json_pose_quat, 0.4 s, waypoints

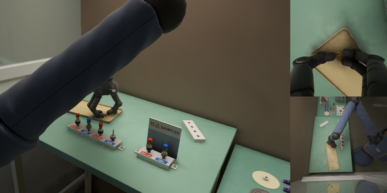R 565 -615 6, 1 0 -100, -23 97 -1, 16, tips 0 -20 158, 15 18 160, -15 18 160. Base. Camera -394 -479 501, 88 -30 -37, -28 -95 9
{"arm": {"position": [0.565, -0.615, 0.006], "rotation": [0.003, -0.116, 0.993, -0.003], "gripper": 0.016, "thumb": [0.000, -0.020, 0.158], "index": [0.015, 0.018, 0.160], "middle": [-0.015, 0.018, 0.160]}, "base": [0.000, 0.000, 0.000]}

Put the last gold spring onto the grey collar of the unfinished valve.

{"arm": {"position": [0.564, -0.616, 0.006], "gripper": 0.006, "thumb": [0.000, -0.016, 0.157], "index": [0.015, 0.014, 0.160], "middle": [-0.015, 0.014, 0.160]}}
